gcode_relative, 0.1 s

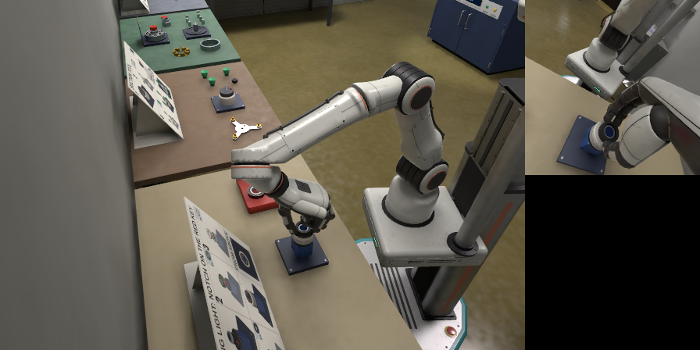R 442 199 126, -1 -1 -100, -99 -15 1, 34, tips 14 37 176, 35 91 177, 10 94 178, -15 61 80, -31 59 72. Base. Camera 553 853 904, 0 -74 -67, -100 2 -2

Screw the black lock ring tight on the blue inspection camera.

G91 G1 X0.2 Y0.4 Z0.3 A0.0 B0.0 C0.0 S19.8
M100 (thumb) -0.6 -2.0 1.0
M100 (index) 0.0 1.1 0.2
M100 (middle) -0.1 1.3 0.4
